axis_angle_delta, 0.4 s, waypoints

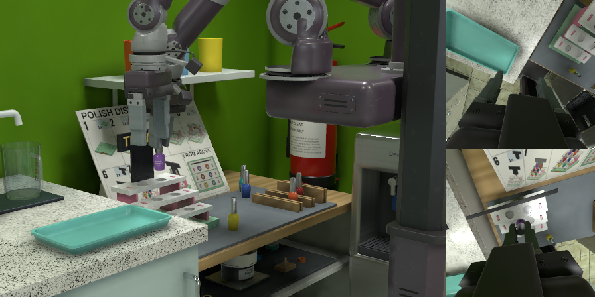R 468 149 215, 21 -3 -98, -7 -100 1, 19. L 278 349 277, 0 0 -100, 30 -96 0, 73. Base. Camera -646 1193 493, 65 -74 -19, -75 -66 0

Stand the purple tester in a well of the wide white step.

right position: 2.3 3.3 -2.5; rotation: 0.15 -0.05 0.99 6.1; gripper: 0.9
left position: 0.0 0.0 0.0
base: 0.0 0.0 0.0
